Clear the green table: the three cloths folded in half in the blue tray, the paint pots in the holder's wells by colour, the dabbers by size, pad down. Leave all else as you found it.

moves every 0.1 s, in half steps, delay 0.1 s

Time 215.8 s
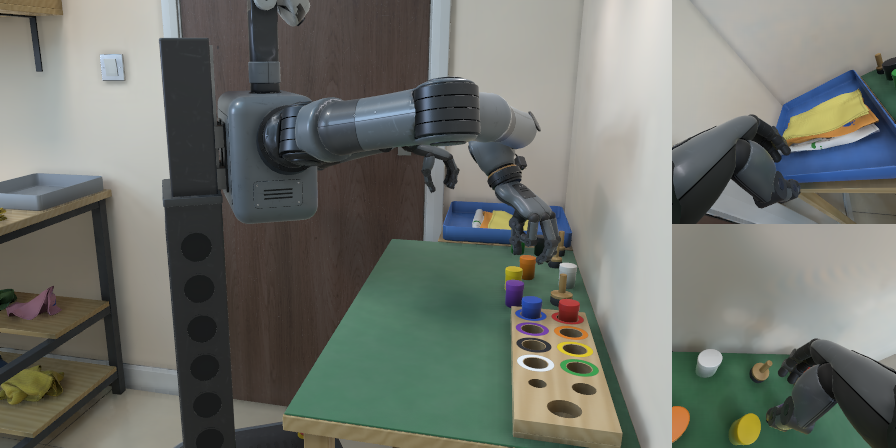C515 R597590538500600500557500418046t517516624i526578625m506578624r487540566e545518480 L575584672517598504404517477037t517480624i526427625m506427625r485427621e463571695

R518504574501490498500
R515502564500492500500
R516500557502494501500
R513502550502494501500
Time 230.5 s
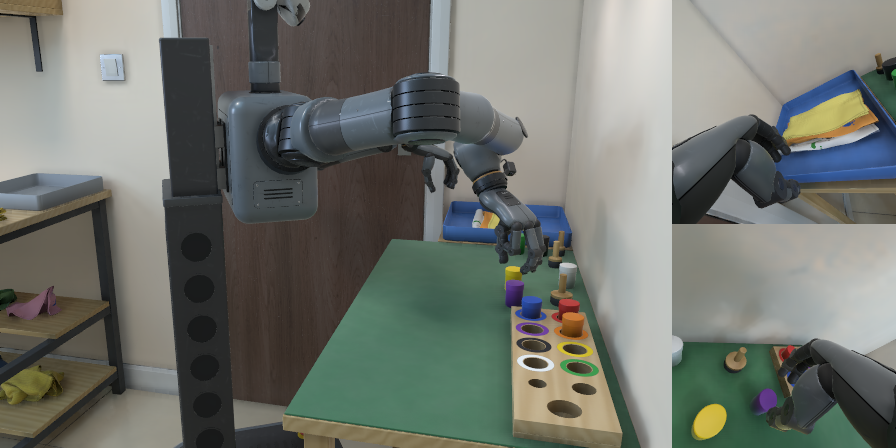C515 R587591526501600500551500414046t517516624i526578624m506578625r487540566e536517472 L575584671517598504404517477037t517480624i526427625m506427625r485427621e463571695

R500504500
R500510500
R498518499
R499524497
R499526497
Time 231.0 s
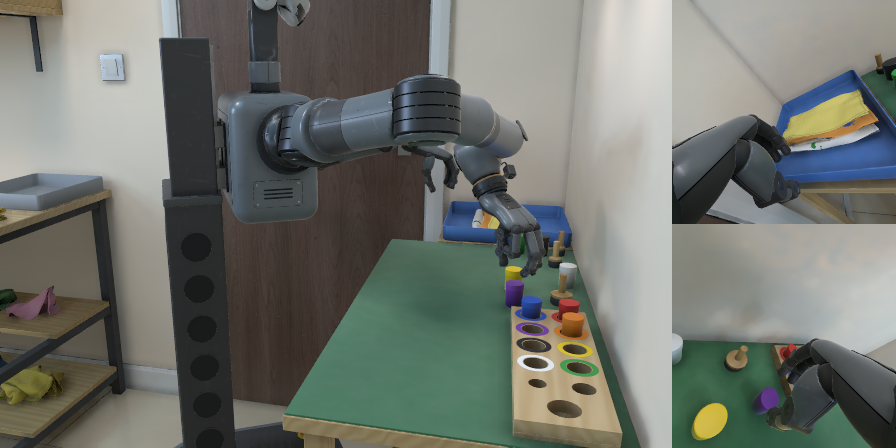C515 R587593526500600500551500414046t517516624i526578624m506578625r487540566e537517472 L575584671517598504404517477037t517480624i526427625m506427625r485427621e463571695

R500526500
R500522500
R500520500
R500516500
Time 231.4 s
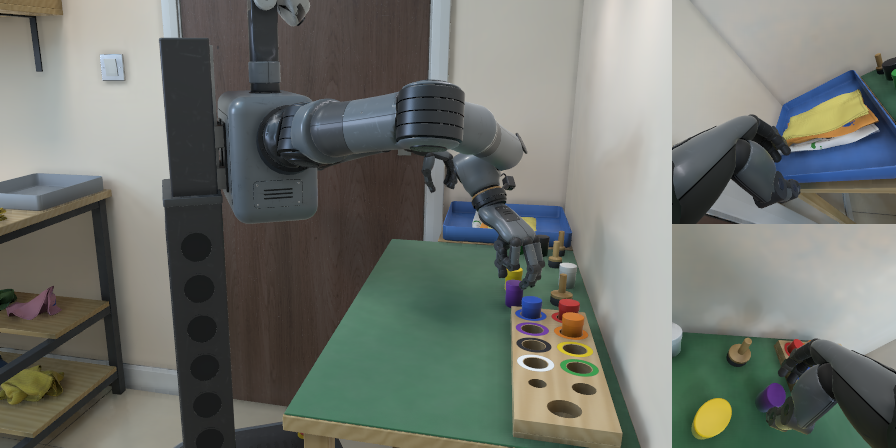C515 R587599526500600500551500414046t517516624i526578624m506578625r487540566e538519473 L575584671517598504404517477037t517480624i526427625m506427625r485427621e463571695

R500512500
R500508500
R500504500
R500502500
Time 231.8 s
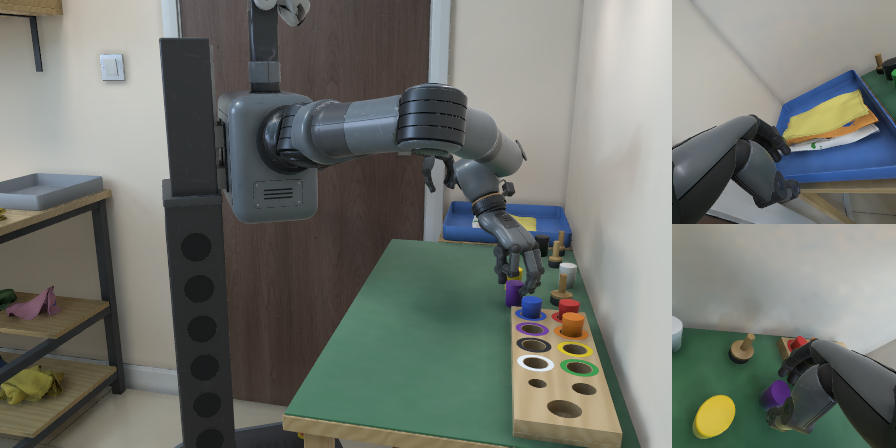C515 R587602526500600500551500414046t517516624i526578624m506578625r487540566e539520473 L575584671517598504404517477037t517480624i526427625m506427625r485427621e463571695

Rt500503500i500498500m500497500
Ri500499500m500498500
Rt501507499i500497500m500497499r500500498
Rt500501500i500499500m500499500r500500501
Rt500504500i500498500m500497500r500500499
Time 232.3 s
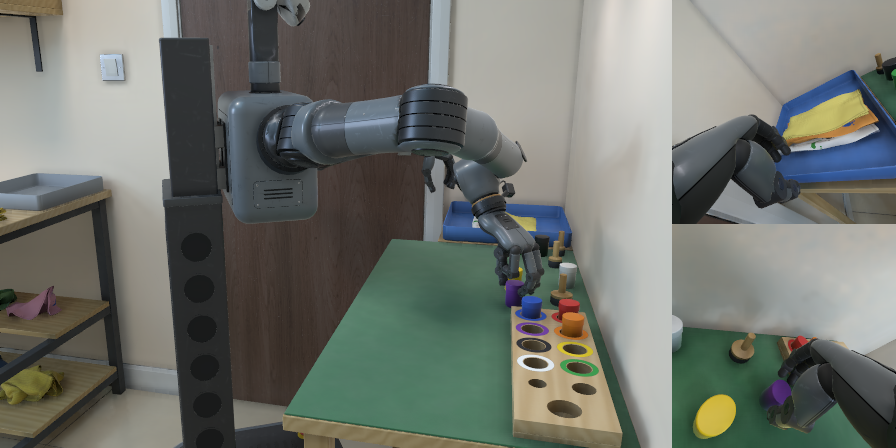C515 R587602526500600500551500414039t517520623i526576624m506575624r487540566e539521473 L575584671517598504404517477037t517480624i526427625m506427625r485427621e463571695

Rt499500500i500498500m500498500r500500501
Rt500504500i500496500m500495500
Rt500504500i500496500m500495500
Ri500496500m500495500
Rt500504500i500496500m500495500
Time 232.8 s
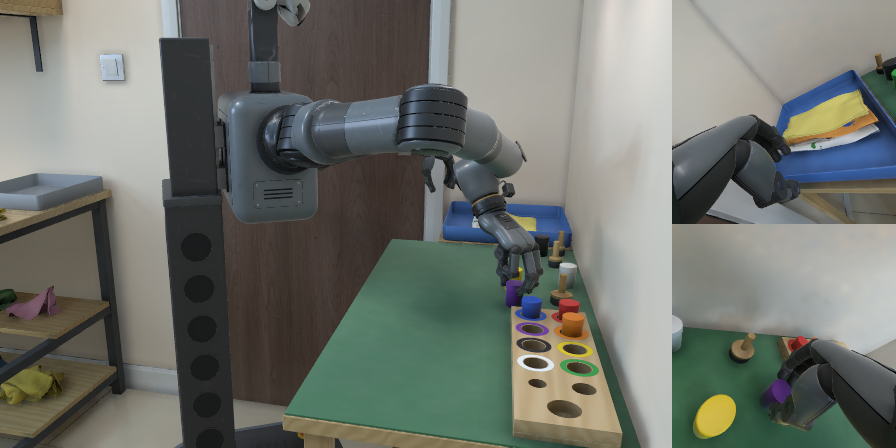C515 R587602526500600500551500414032t517523624i526572624m506571625r487540566e539521473 L575584671517598504404517477037t517480624i526427625m506427625r485427621e463571695

Rt500499500i500496500m500495500
Ri500501500m500498500
Rt500505499i500499500
Rt501511498i500497499m500499499r500500498
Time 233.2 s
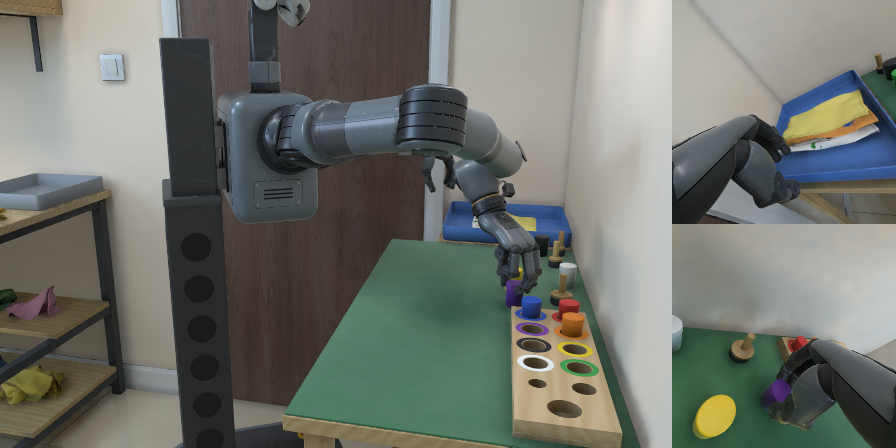C515 R587602526500600500551500414029t517522624i526569625m506566625r487540567e539520473 L575584671517598504404517477037t517480624i526427625m506427625r485427621e463571695

Rt501510498r500500497
Rm500496498
Rr500500497
Ri500495499m500496499r500500497
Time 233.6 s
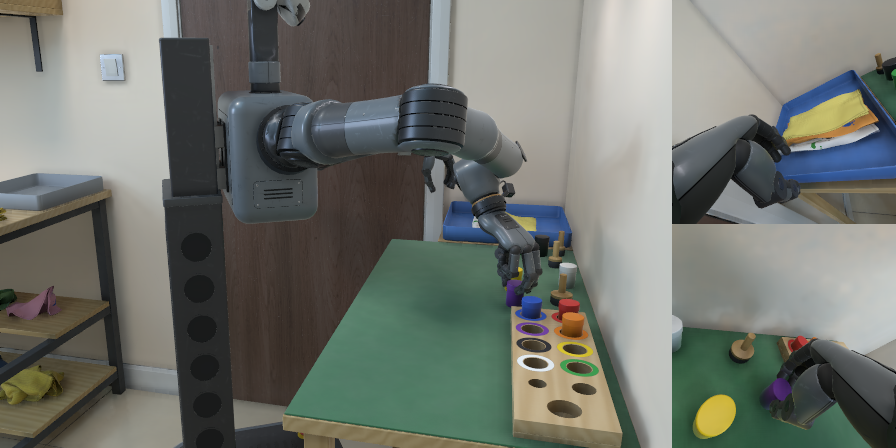C515 R587602526500600500551500414026t517526623i526570624m506567625r487540564e539521473 L575584671517598504404517477037t517480624i526427625m506427625r485427621e463571695

hold
Rr500500497
hold
Rr500501497
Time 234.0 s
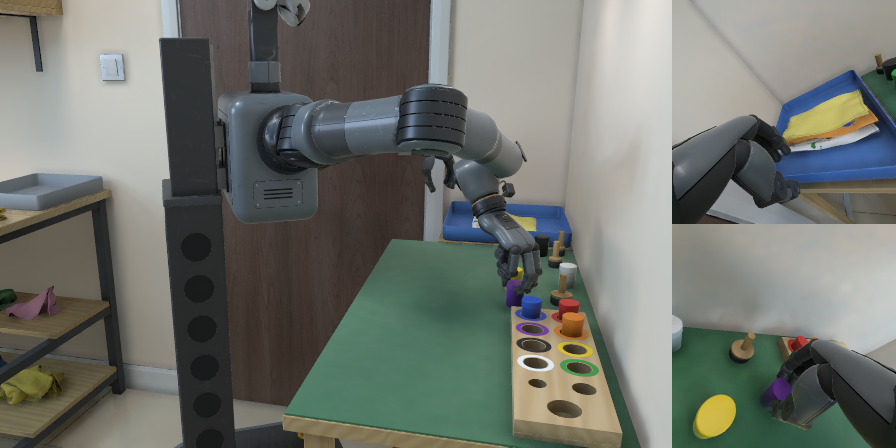C515 R587602526500600500551500414026t517526623i526569624m506567625r487540561e539521473 L575584671517598504404517477037t517480624i526427625m506427625r485427621e463571695

hold
Rt500508498r500501498
R500494500r500501499
R500488500t501509498m500495498r500501499
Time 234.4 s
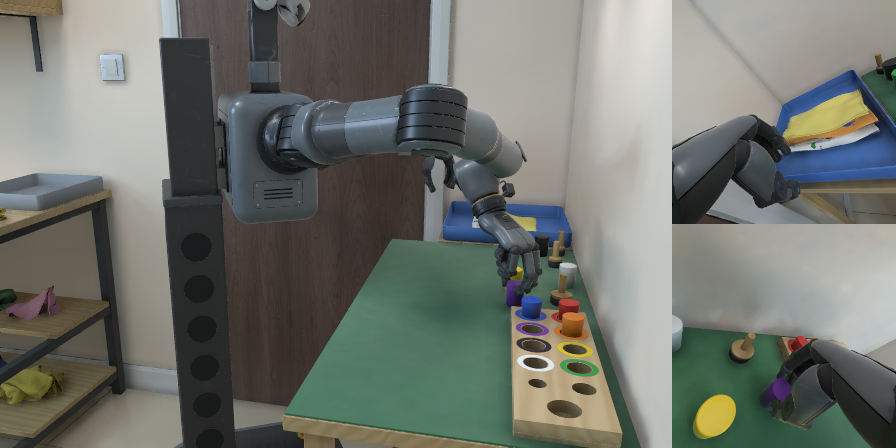C515 R587602526500600500551500414026t517526623i526569624m506567625r487541558e539521473 L575584671517598504404517477037t517480624i526427625m506427625r485427621e463571695

R498478499r500501499
R498470499
R500460500
R500450500
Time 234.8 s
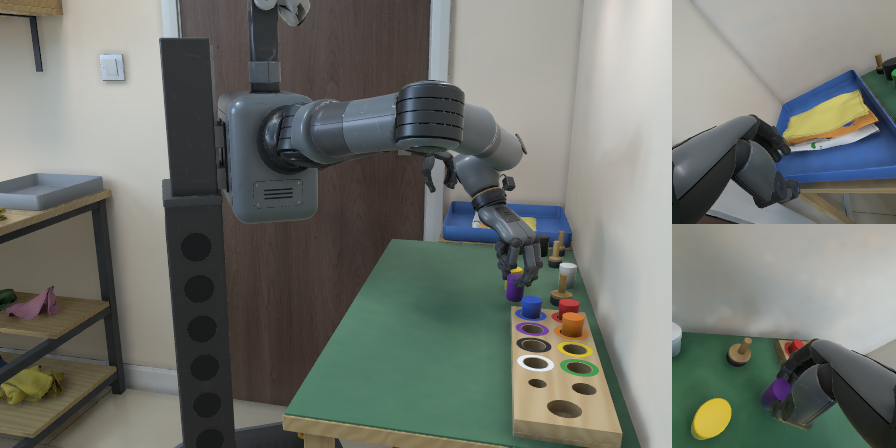C515 R587598526501600500551500414026t517526623i526569624m506567624r486543556e537519473 L575584671517598504404517477037t517480624i526427625m506427625r485427621e463571695

R498442490
R496444474
R495464447
R494488425
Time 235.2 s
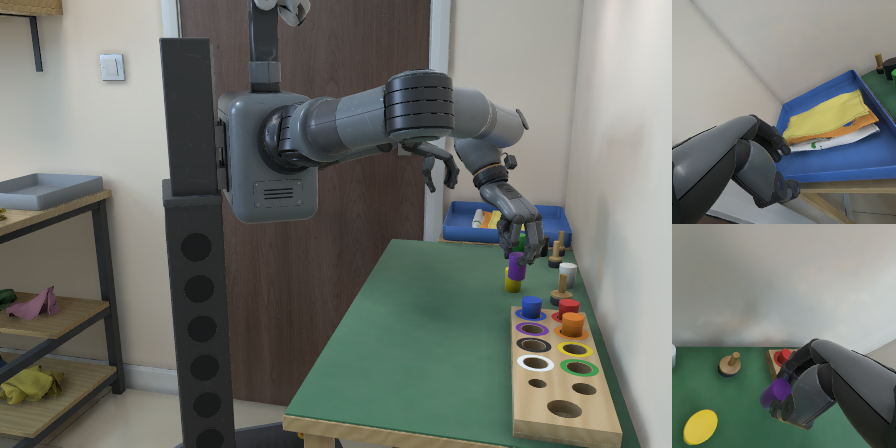C515 R587586523501600500551500414026t517526623i526569624m506567624r486543556e532515470 L575584672517598504404517477037t517480624i526427625m506427625r485427621e463571695

R493500413
R492502415t501510498i500494499
R492502424
R493502431
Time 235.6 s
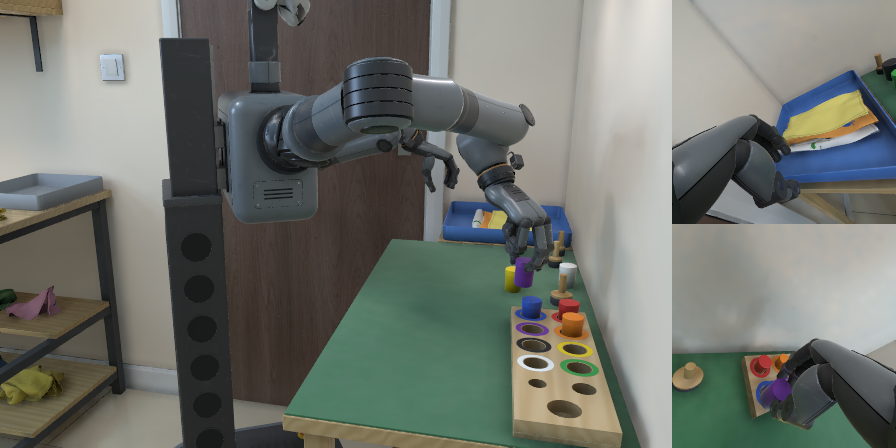C515 R585585508500600500551500414026t517526623i526569624m506567624r486543556e517511463 L575584671517598504404517477037t517480624i526427625m506427625r485427621e463571695

R495502437
R496502441
R495510452
R497518462
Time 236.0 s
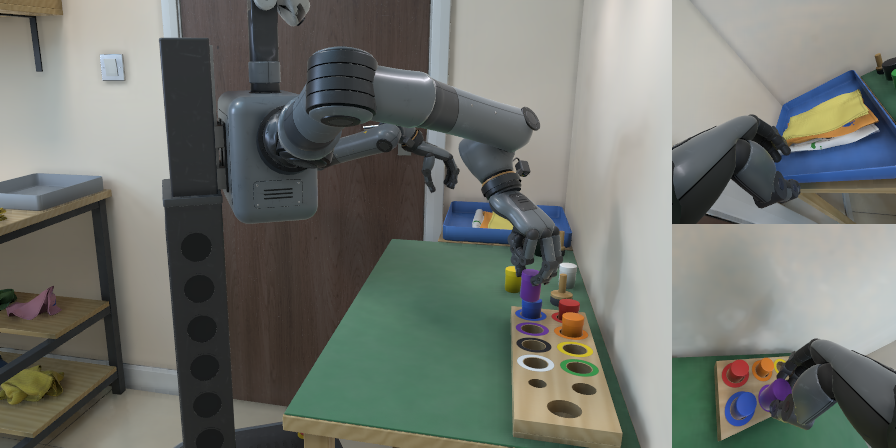C515 R584586492500600500551500414026t517526623i526569625m506566624r486543556e505508460 L575584671517598504404517477037t517480624i526427625m506427625r485427621e463571695

R500524476
R499528488
R499526497
R501520498
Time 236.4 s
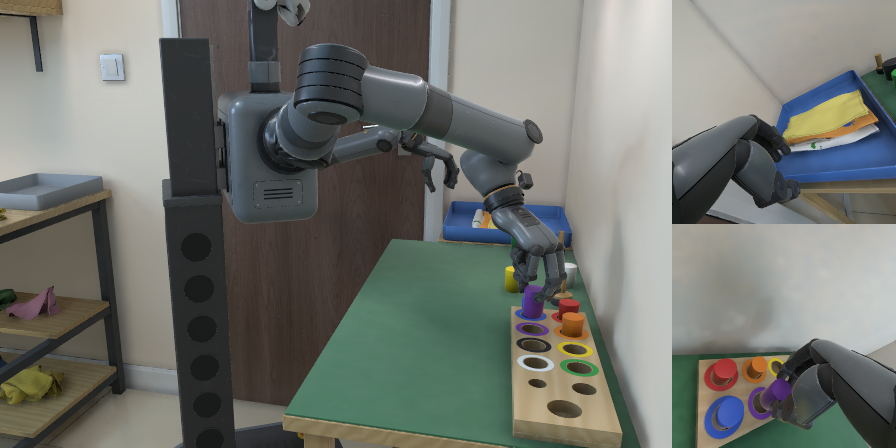C515 R584591486500600500551500414026t517526623i526569625m506566624r486543556e503507460 L575584671517598504404517477037t517480624i526427625m506427625r485427621e463571695

R500512500
R500508500
hold
hold
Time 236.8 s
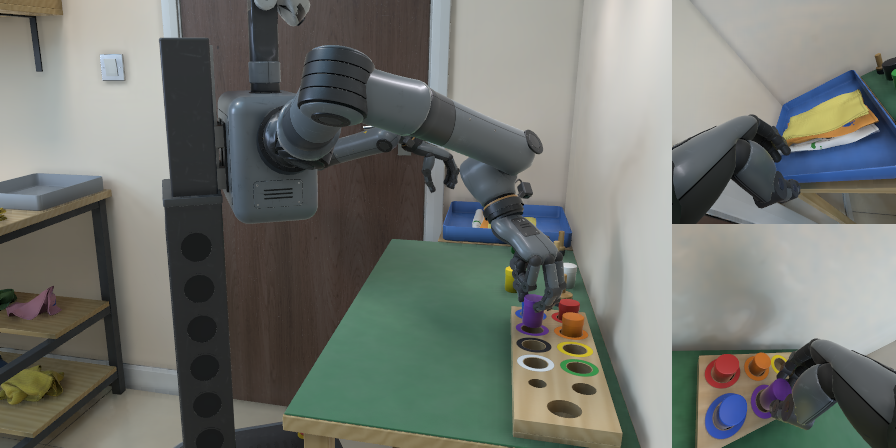C515 R584594486500600500551500414026t517526623i526569625m506566624r486543556e505508460 L575584671517598504404517477037t517480624i526427625m506427625r485427621e463571695

hold
R498500499498500499500
R497502501497500497500
R499502502
R499502502499498497500
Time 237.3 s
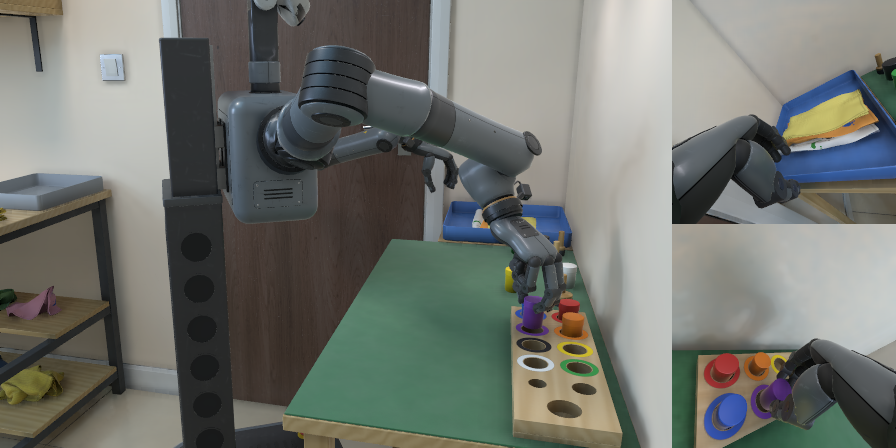C515 R583594486501600499551499414026t517526623i526569625m506566624r486543556e505508460 L575584671517598504404517477037t517480624i526427625m506427625r485427621e463571695

R500502500
R500504500498500499500
R500504500
hold
